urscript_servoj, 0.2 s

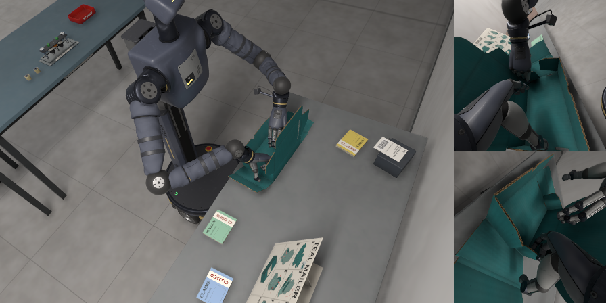R joints 41 43 -65 110 37 -57 -28, 518 -132 49, 49 -28 -82, 19 96 -20, 41, tips 15 8 117, 15 85 118, 6 43 73, -10 40 66, -22 39 60. L joints 35 28 -43 107 61 -75 -24, 473 45 102, 3 -3 -100, -28 96 -4, 96, tips 16 18 120, 21 -111 122, 4 -111 122, -12 -111 119, -28 -109 99. Torso joints 748. Base. Camera 837 -760 1255, -36 45 -82, 86 51 -10
servoj([0.7169, 0.7520, -1.1271, 1.9281, 0.6451, -0.9861, -0.4963]) # right
rq_move(147) # right
set_thumb([0.015, 0.008, 0.117]) # right
set_index([0.015, 0.085, 0.118]) # right
set_middle([0.006, 0.043, 0.073]) # right
set_ring([-0.010, 0.040, 0.066]) # right
set_little([-0.022, 0.039, 0.060]) # right
servoj([0.6075, 0.4894, -0.7419, 1.8661, 1.0565, -1.3103, -0.4148]) # left
rq_move(0) # left
set_thumb([0.016, 0.018, 0.120]) # left
set_index([0.021, -0.111, 0.122]) # left
set_middle([0.004, -0.111, 0.122]) # left
set_ring([-0.012, -0.111, 0.119]) # left
set_little([-0.028, -0.109, 0.099]) # left
set_torso([0.748])
set_base([0.000, 0.000, 0.0000])

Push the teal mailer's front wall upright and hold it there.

servoj([0.7128, 0.7399, -1.1415, 1.8958, 0.6386, -0.9881, -0.5047]) # right
rq_move(143) # right
set_middle([0.006, 0.047, 0.082]) # right
set_ring([-0.010, 0.040, 0.065]) # right
set_little([-0.021, 0.039, 0.059]) # right
servoj([0.5579, 0.5134, -0.7180, 1.9430, 0.9395, -1.2926, -0.2465]) # left
set_thumb([0.015, 0.018, 0.120]) # left
set_index([0.021, -0.111, 0.121]) # left
set_torso([0.747])
set_base([0.000, 0.000, 0.0002])
